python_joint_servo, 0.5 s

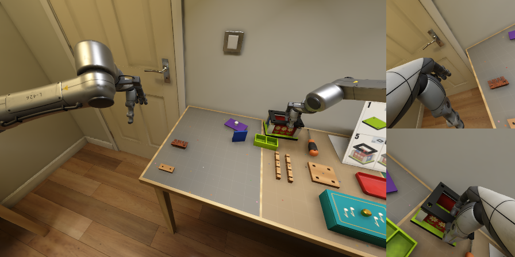R joints 90 68 -109 72 -91 34 -141, 752 -409 88, 0 0 -100, 99 -16 0, 7, tips 17 35 122, 18 69 123, 7 48 68, -11 46 60. L joints 62 70 -47 131 60 -88 72, 604 240 238, 0 0 -100, -100 0 0, 104, tips 9 10 133, 25 -112 135, 7 -113 135, -11 -113 131. Torso joints 658. Camera 140 5 565, 75 5 -66, 7 -100 0
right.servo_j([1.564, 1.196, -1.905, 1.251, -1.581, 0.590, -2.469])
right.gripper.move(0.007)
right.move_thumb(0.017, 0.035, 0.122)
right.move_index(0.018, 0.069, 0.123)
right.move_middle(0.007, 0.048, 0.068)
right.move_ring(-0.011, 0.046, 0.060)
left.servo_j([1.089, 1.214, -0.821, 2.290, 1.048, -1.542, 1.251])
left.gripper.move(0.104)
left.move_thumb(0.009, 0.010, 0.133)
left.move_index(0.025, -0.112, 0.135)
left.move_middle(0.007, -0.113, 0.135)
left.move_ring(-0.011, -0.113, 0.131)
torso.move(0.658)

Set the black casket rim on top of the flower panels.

right.servo_j([1.566, 1.179, -1.936, 1.251, -1.610, 0.563, -2.422])
right.gripper.move(0.000)
right.move_thumb(0.018, 0.049, 0.117)
right.move_index(0.021, 0.055, 0.117)
right.move_ring(-0.012, 0.046, 0.060)
left.servo_j([1.088, 1.213, -0.821, 2.290, 1.047, -1.542, 1.251])
